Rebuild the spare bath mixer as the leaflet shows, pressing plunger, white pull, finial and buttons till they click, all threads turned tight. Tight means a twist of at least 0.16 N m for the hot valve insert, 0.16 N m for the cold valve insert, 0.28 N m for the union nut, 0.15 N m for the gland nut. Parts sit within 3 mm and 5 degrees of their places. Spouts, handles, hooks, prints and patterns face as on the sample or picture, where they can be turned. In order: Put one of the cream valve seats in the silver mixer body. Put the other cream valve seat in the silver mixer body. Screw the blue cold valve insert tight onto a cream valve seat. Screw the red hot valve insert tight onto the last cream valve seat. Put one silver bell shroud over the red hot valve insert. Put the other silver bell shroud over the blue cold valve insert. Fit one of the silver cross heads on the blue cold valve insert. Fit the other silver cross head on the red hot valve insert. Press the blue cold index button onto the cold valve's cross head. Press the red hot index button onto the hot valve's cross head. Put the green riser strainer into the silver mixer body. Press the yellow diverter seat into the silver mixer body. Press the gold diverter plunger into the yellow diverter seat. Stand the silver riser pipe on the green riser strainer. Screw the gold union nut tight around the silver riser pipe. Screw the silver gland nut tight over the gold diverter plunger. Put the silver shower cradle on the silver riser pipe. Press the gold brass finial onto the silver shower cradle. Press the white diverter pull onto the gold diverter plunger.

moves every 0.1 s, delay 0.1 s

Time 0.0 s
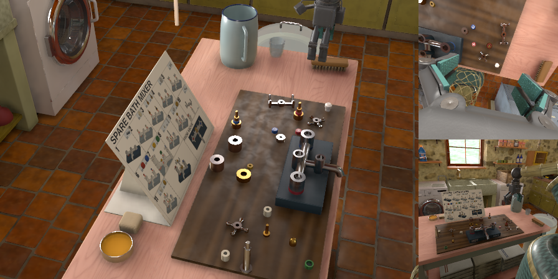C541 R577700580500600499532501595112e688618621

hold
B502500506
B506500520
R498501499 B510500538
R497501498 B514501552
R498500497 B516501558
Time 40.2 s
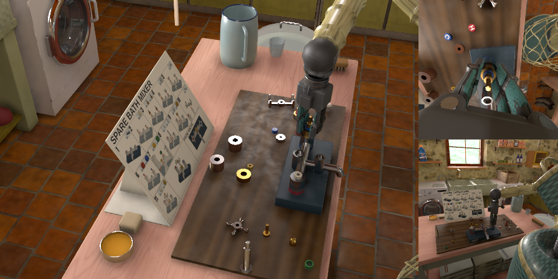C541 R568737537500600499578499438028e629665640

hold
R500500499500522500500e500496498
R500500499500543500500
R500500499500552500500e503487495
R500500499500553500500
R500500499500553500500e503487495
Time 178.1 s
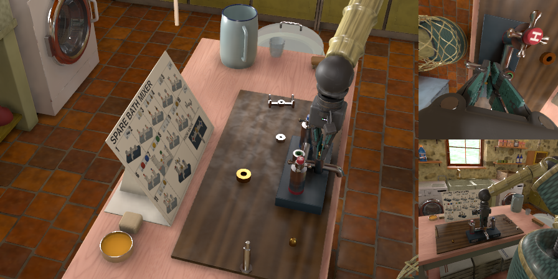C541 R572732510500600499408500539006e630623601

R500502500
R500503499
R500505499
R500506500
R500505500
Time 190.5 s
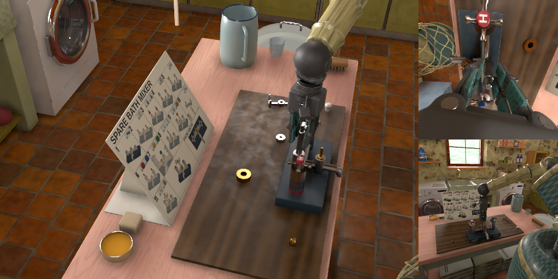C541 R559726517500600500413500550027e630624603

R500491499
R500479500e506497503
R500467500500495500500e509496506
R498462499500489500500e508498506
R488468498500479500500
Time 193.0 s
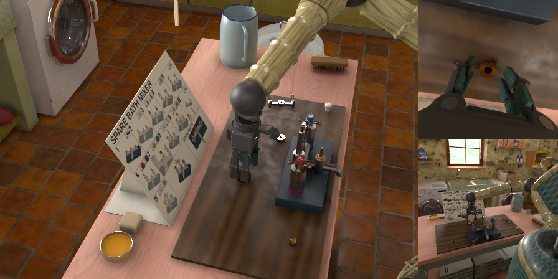C541 R523753514500600500461500408059e598663602

R500507499
R500504499
R500503500
hold
hold
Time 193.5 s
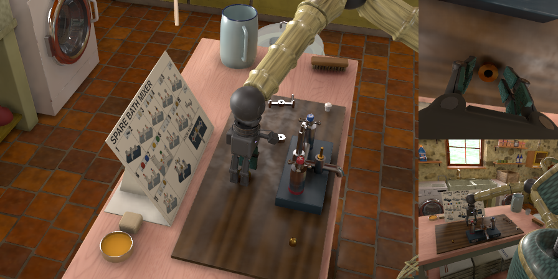C541 R523757514500600500461500408059e597664601

R501499500500500500460
R501499499500500500460
R500500499500500500460
R500500500500500500461
hold
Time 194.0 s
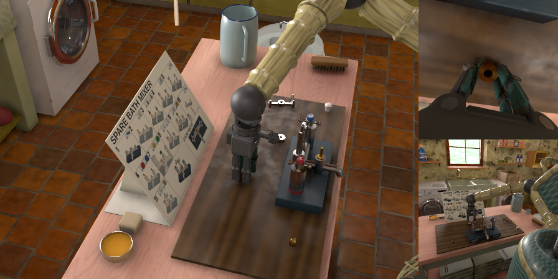C541 R523756514500600500461500408036e597664601

hold
R500492500500494500500
R501482500500488500500e504498505
R502468500500483500500e506495506
R505459500500478500500e508491506
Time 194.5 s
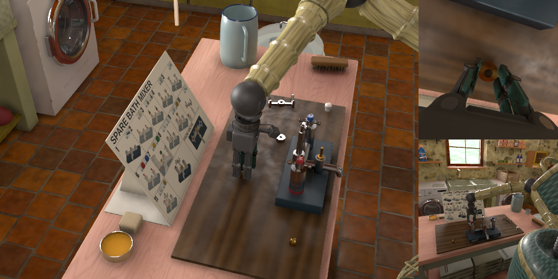C541 R523751514500600500472500404036e598664602

R508453500500474500500e510487506
R512451500500472500500e512487508
R517452501500472500500e513487509
R522455501500472500500e514488511
R528458501500472499500e515489513
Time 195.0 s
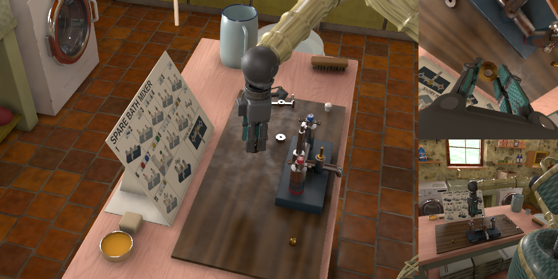C541 R529726515499600499521499402036e604658607

R533462502500472499500e517491515
R538468503500471499500e518493517
R542475503500472499500e518496519
R542484503500475500500e516499519
R538494502501478499500e512502517
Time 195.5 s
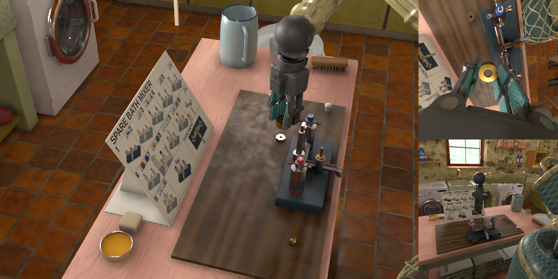C541 R549709516500600499567500426036e613653616

R527501501500484499500
R517506500500489499500
R509506500
R503502500
R500500499500500500500
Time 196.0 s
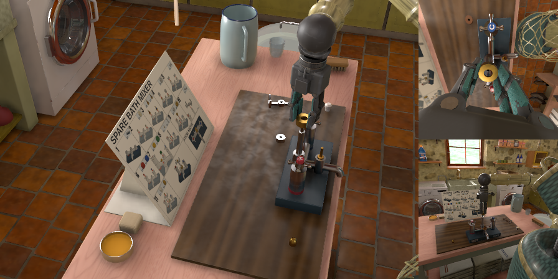C541 R559710517500600499582500443036e618654622

R500500499
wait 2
R500500500
R500501500
R500503500
R500504499
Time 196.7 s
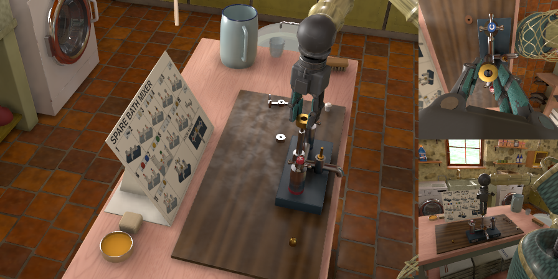C541 R559710517500600499582500443036e618654622

R500505499
R500505499
R500505500
R500505500
R500505500
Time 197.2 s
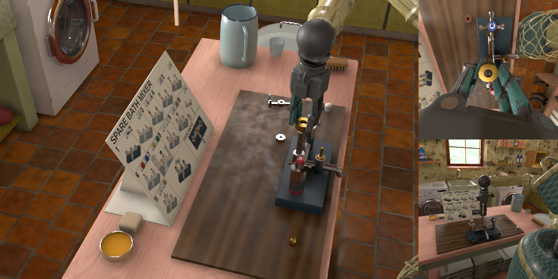C541 R559713517500600499582500443036e617655622

R500505500
R500506499
R501506499
R501505500
R500505500
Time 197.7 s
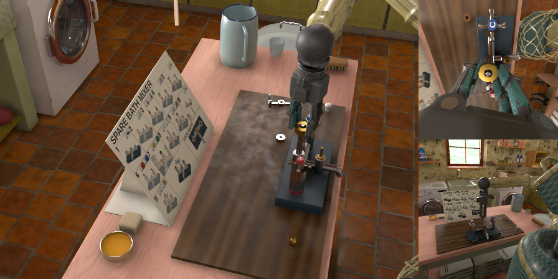C541 R559716517500600499582500443036e617656622

R500505500
R500505499
R500505499e498505501
R500505499
R500506500
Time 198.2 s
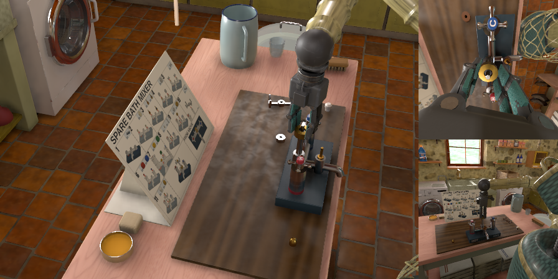C541 R559719517500600499582500442036e616658623

R501506500
R501505500
hold
hold
hold
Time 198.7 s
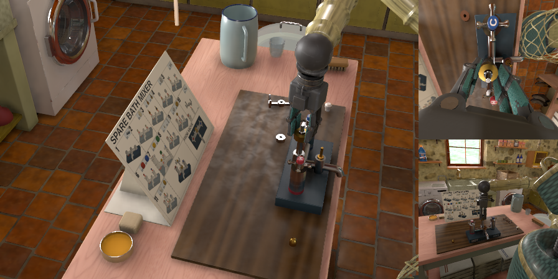C541 R559722517500600499582500443036e616659623

R500508499
R500517499
R500523500
R500522500e495511502
R501519500e495511502
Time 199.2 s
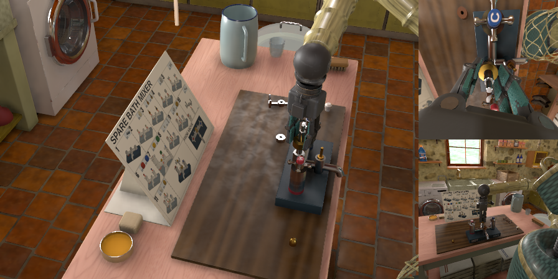C541 R559729517500600500582500443036e614661623

R500516499
R500511499
R500507500
R500504500
R500504500
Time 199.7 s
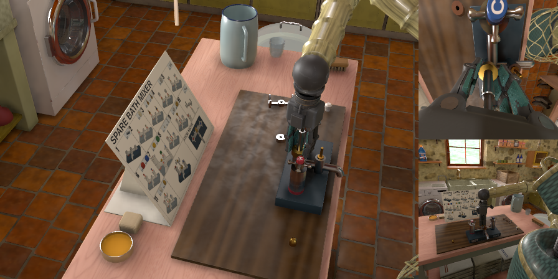C541 R559736517500600499582500443036e613665624

hold
hold
R500501500500522500500
R500500500500544500500e504488496
R500500500500554500500
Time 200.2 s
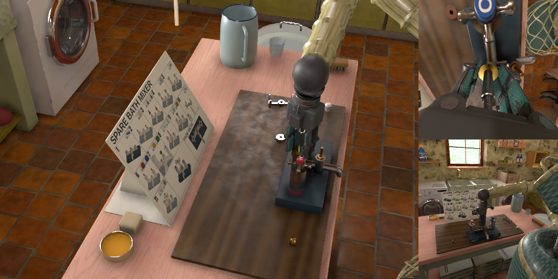C541 R559737517500600499568499426036e613664623

R500500500500555499500e505484494
R500500500500554499500
R500500500500554500500e505483493
R500500500500554500500
R500500500500554500500e506482492
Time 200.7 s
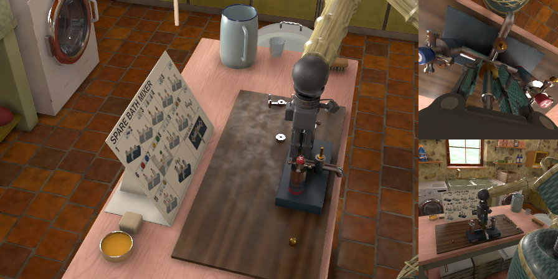C541 R559737517500600499473499404036e616655620

R500500499500553500500
R500500499500554500500e507480489
R500500499501554500500
R500500499501554500500e507478487
R500500500500554500500
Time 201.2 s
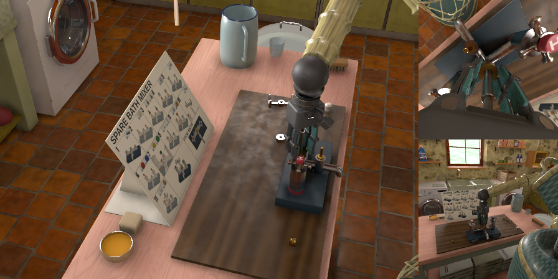C541 R559737517500600499405500470036e620644615

R500500500500554500500e508477483
R500500500501554500500
R500500499501553500500e509475479
R500500500500553500500
R500500500500554500500e510474475
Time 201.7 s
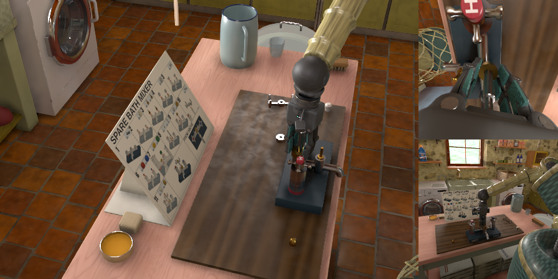C541 R559737517500600499424500565036e624631606

R500500500501554500500
R499500500501553500500e511474470
R500500500500554500500
R500500500500554500500
R500500500501554500500e513474461
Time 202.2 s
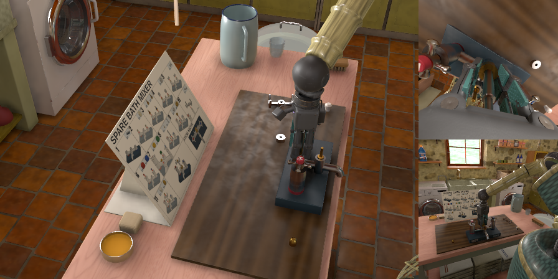C541 R559737517500600499514501599036e631617591

R500500500501554500500
R500500500500554500500
R500500500501550500500e512481457
R500500500501532500500
hold
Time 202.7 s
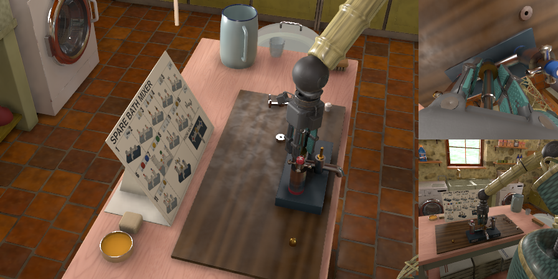C541 R559737517500600499589500546036e638605570

hold
hold
R500500500500500500511
hold
hold
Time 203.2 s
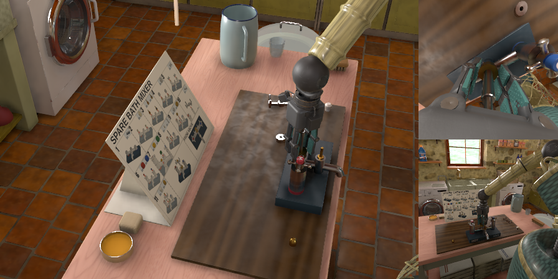C541 R559737517500600499591501542045e639604567

hold
R500500500500488500500
R500500500500466500500
R500501501500451500500e487519540
R500501500500447500500
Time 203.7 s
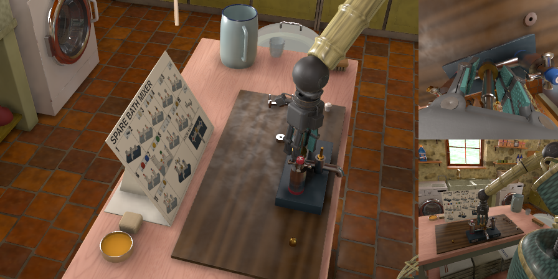C541 R559737517500600499572501569047e637606572

R500501499500447500500e485525541
R500500499501446500500
R500500500500446500500e486528536
R500500500500446500500
R500501500500446500500e487529531
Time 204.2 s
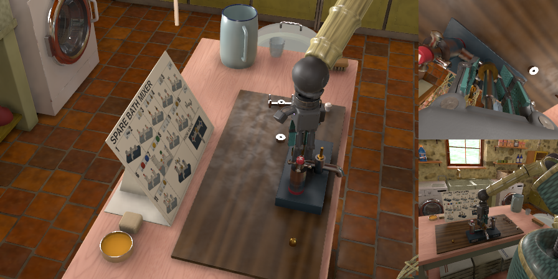C541 R559737517500600500480500598047e630619593

R500501499500447500500
R500501499500447500500e488528525
R500500499500447500500
R501500500500446500500e490526520
R501500499500446500500
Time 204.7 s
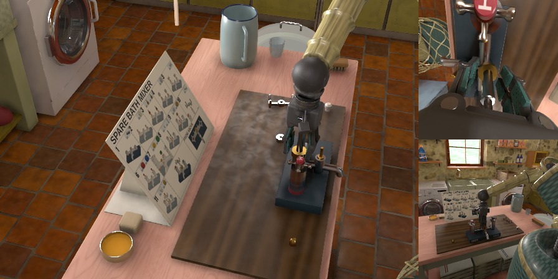C541 R559737517500600500407500536047e623633608

R500501499500446500500e491525516
R500500500500446500500
R500500500500446500500e491524514
R500500499500447500500
R500501499500447500500e492521510
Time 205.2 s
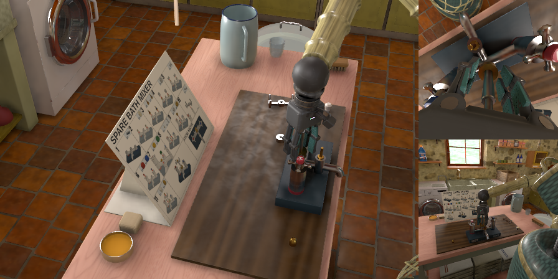C541 R559737517500600499420499440047e619646616

R500500499500446500500
R500500500500447500500e494520509
R501500500500446500500
R500500500500446500500e494519507
R500500500500446500500
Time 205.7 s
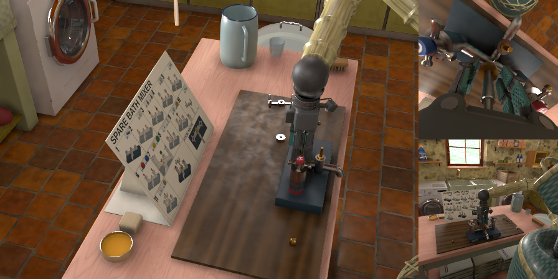C541 R559738517500600499508499400047e615657621

R500500499500446500500e494518505
R500500499500447500500
R500500500500459500500e496513503
R500500500500479500500
hold
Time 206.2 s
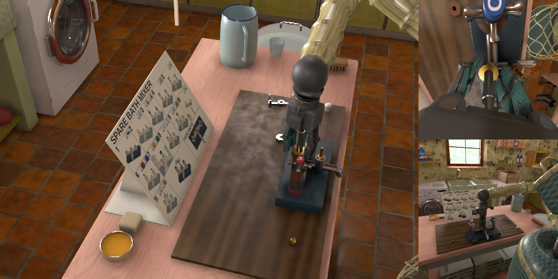C541 R559738517500600499581499442047e612665624

hold
R500499499500501500460
R500499499500500500460
R500500500500500500460
R500500500500500500490
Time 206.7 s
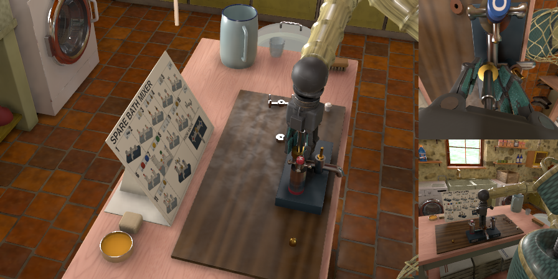C541 R559738517501600499582499443039e612666624

R500500500500500500490
R500500500500500500490
hold
hold
hold
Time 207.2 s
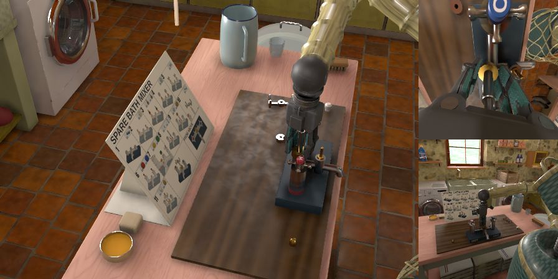C541 R559737517501600499582499443037e612666624

R500501500501500501490
hold
hold
R500501500500523500500e501495498
R500502500500545500500
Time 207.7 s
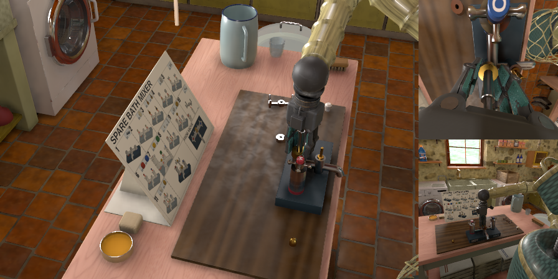C541 R559737517500600499580499440036e612666624

R500502500500554500500e504485495
R500502500500554500500
R500502500500554499500e504484493
R500502500500554499500
R500502500500554500500e506483492
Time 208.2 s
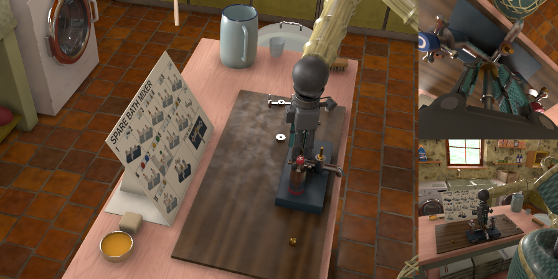C541 R559737517500600499494499400036e615658621

R500502500500554500500
R500502500500555500500e506482491
R500502500500555500500
R500502500500554500500e506479488
R500502500501554500500e506479487
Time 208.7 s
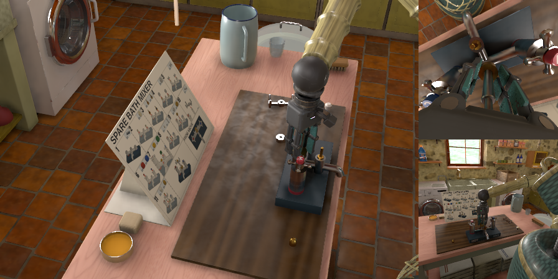C541 R559737517500600499412500452036e618647617

R500502500501554500500
R500502500500554500500e508477484
R500502500500555500500
R500502500500554500500e509476480
R500502500501554500500
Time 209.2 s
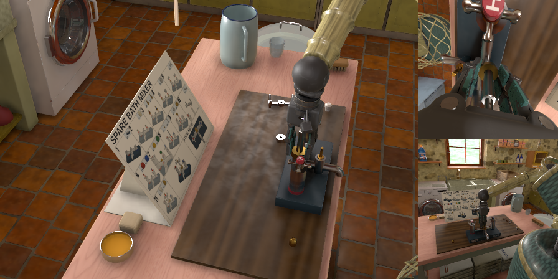C541 R559737517500600499413500548036e623635609

R500502500501554499500e509475475
R500502500501554499500
R500502500500554500500e510474471
R500502500500555500500
R500502500500554500500e512474465
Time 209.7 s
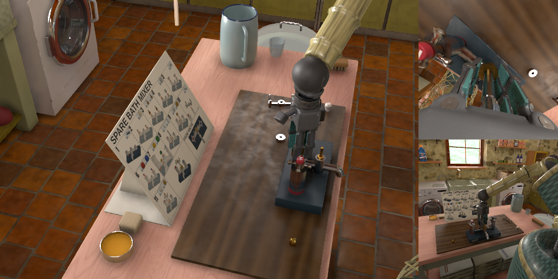C541 R559737517500600499494501600036e629621596

R500502500501554500500
R500502500501553500500e512476460
R500502500501554500500
R500502500501550500500
R500502500501532500500e507488471
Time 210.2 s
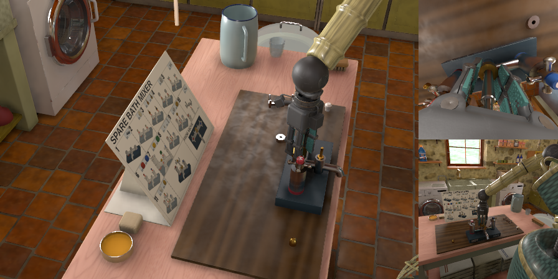C541 R559737517500600499581501559036e636608576

R500502500501511500500
hold
R500502500500500500500
R500500499
hold
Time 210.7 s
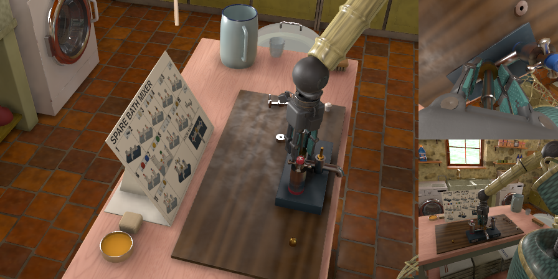C541 R559737517500600499591500542036e638605569

hold
hold
R500500500500500500500
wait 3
R500500499500500500510
hold
hold
R500500500
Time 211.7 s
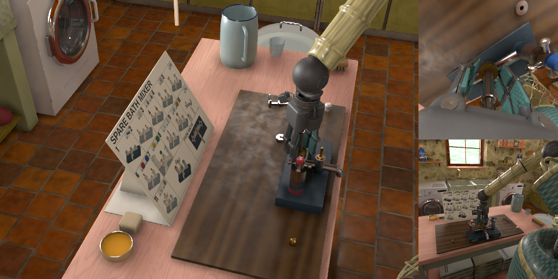C541 R559737517500600499591500542046e638605569

hold
R500500500500486500500
R500501500500464500500e490515531
R500502501500450500500
R500502501500446500500e485525542
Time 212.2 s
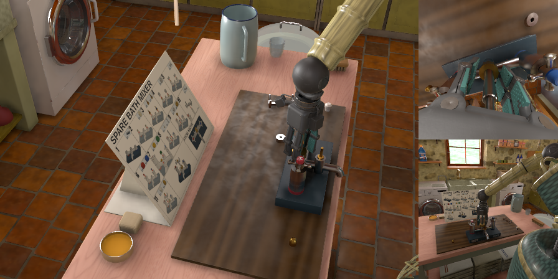C541 R559737517500600499571500571046e636607575

R500500499500447500500
R500500499500446500500e486527538
R500500500500447500500
R500501500500447500500e487528532
R500500499500446500500
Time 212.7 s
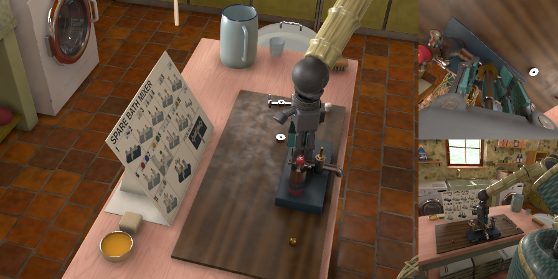C541 R559738517500600500478500598046e629621595

R500500500500446500500e488528526
R500500500500446500500
R500500500500446500500e490526521
R500500499500447500500
R500500499500447500500e490525517
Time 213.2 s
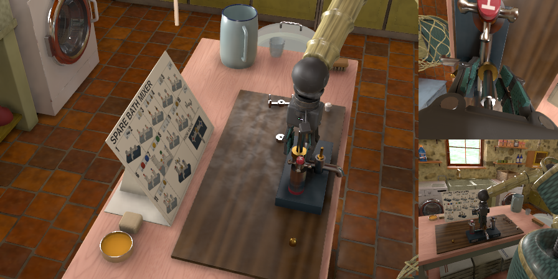C541 R559738517500600499406500534046e622635609

R501500499500446500500
R500501500500446500500e492524514
R500501500500447500500
R500500500500446500500e493522511
R500500500500446500500
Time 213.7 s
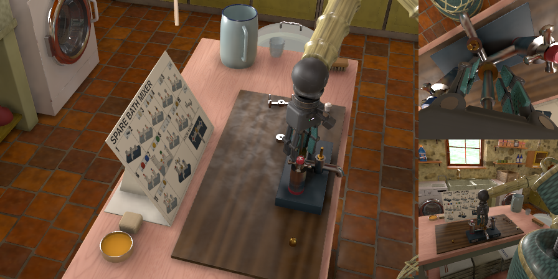C541 R559738517500600499421500439046e618648616

R500500500500447500500e493520509
R500500499500446500500
R501500499500446500500e493520508
R501500499500446500500
R500500500500446500500e495518506
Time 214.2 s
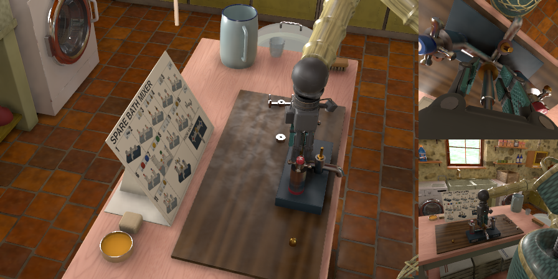C541 R559738517500600499509499400046e614658621

R500500500500446500500
R500500499500446500500e495517505
R500500499500460500500
R500501500500481500500
hold
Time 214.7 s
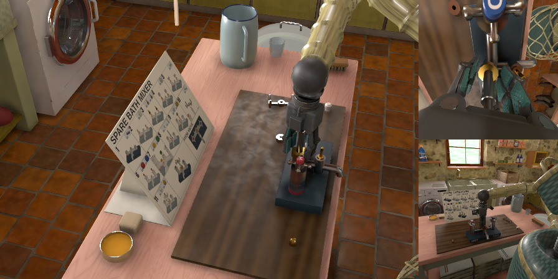C541 R559738517500600499581499442046e612666624

hold
R500499499500501500460
R500499499500501500460
R500500500500500500460
R500500500500500500462
